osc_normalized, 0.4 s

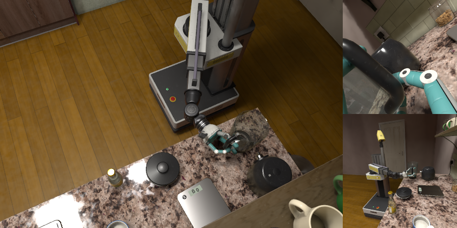R 308 748 107, -22 97 5, 28 11 -95, 77, tips 0 -64 147, -9 -5 129, -55 36 147. Camera 720 966 1268, -21 -38 -90, -90 44 3

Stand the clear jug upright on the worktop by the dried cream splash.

[0.002, -0.004, -0.062, -0.007, 0.026, -0.001, -0.13, 0.000, 0.000, 0.000, 0.000, 0.000, 0.000, 0.000, 0.000, 0.000]
